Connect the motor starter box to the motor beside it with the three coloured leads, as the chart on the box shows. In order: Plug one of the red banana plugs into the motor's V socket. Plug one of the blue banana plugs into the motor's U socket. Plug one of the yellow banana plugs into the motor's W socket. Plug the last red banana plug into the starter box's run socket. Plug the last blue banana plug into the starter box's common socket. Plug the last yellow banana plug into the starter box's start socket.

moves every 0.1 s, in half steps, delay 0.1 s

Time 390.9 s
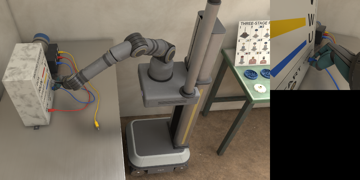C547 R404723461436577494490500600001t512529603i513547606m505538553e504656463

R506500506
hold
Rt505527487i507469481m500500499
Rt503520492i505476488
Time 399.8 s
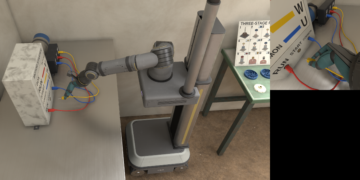C547 R420721444444564448474546585002t513527604i514547605m505537553e532658446

R469512504496532491500
R475508500497522494500
R482506500497512496500
hold
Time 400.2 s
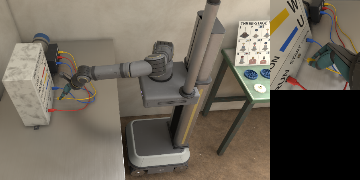C547 R415723444439566457493549587002t513527604i514547605m505537553e526667443

hold
R499498502
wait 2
R492500502500502500500
R485500503498504499500
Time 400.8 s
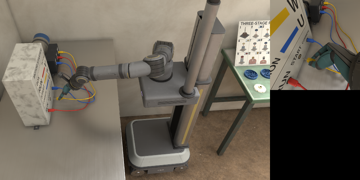C547 R414723444438566458494550587002t513527604i514547605m505537553e524668443

R483500502
R485500503
R487500502500502500500
R488500501
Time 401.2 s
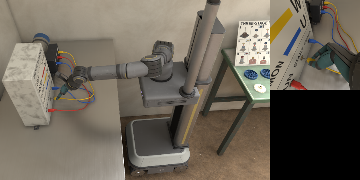C547 R412723444438566458496550586002t513527604i514547605m505537553e522669443

hold
R495498502
hold
hold
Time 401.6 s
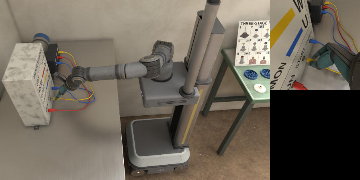C547 R410723444437566459497550586002t513527604i514547605m505537553e520670444

hold
R493498501t506533482i507469481m500501499
R484498500t506536479i508466477
R479498498t506537479i508465477
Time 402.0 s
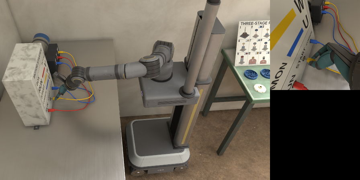C547 R410723444437566459496550586002t513528604i514547605m505538553e520670444

R476498494i508465476
R477498492
R477498492
R479498493
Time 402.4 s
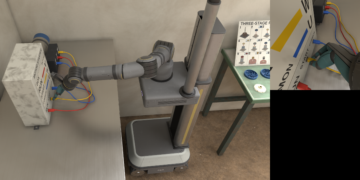C547 R407723443438567459497550587001t512529604i513548606m505538553e517671445

hold
hold
hold
R496500500t508533480i509463475
R504502505
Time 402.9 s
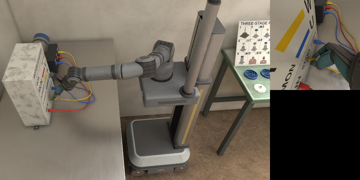C547 R406723443438567459497550587001t511530603i513549606m505538553e515672445

R505502507
hold
hold
hold
R503498504t504528487i506471484
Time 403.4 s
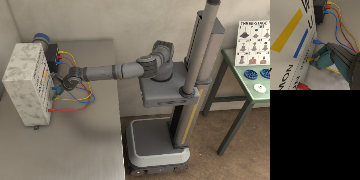C547 R407723444437566459496550586001t513529604i513547606m505538553e517671445

R504496505t502510497i502489496
R507492508t500499500i500501500
R512486511i500501500
R521476516t500499499i500502499
R533462520t500499499i500502499
